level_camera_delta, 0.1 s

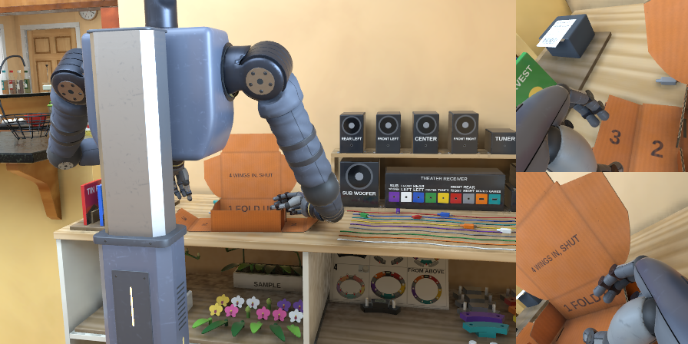R 48 407 1730, -95 20 26, 24 -13 96, 39, tips 14 20 125, 24 74 125, 6 73 125, -11 40 66, -22 39 59. L -247 372 1735, 25 96 9, 50 -4 -87, 52, tips 15 -13 124, 24 -80 125, 6 -80 125, -10 -41 65, -22 -40 59. Base. Camera 479, 0 17 99, 100 3 0

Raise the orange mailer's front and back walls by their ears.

R501512500498500501501t494501500i500500500m496502500r501500500l500500499 L461525494500531507500t500500500i500500500m499499500r500501500l500501501 B500500500
